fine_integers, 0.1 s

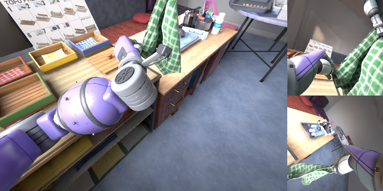R 579 -66 383, -17 -37 -91, 82 -57 7, 0, tips 16 46 123, 22 54 127, 5 44 124, -12 47 122. L 579 9 222, 80 -40 -45, -57 -75 -33, 0, tips 7 -57 120, 20 -41 122, 1 -59 131, -13 -47 121. Base. Head 0 50. Camera 196 0 436, 64 0 -77, 0 -100 0
57907,-6575,38318,25324,13009,-4790,0,1634,4581,12350,2219,5376,12668,481,4363,12363,-1233,4742,12185,57908,921,22200,23997,-10871,16285,0,709,-5680,12009,2030,-4118,12161,139,-5909,13051,-1275,-4676,12143,0,0,0,16,8724

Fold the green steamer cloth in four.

57057,-5535,38293,25248,13668,-4279,0,2178,8453,9865,1799,2421,11150,566,3393,11728,-1232,4759,12183,58598,3062,23083,23696,-13074,15250,0,2117,-8900,9941,1838,-2685,11301,550,-3384,11712,-1276,-4750,12144,0,6,4,6,8725
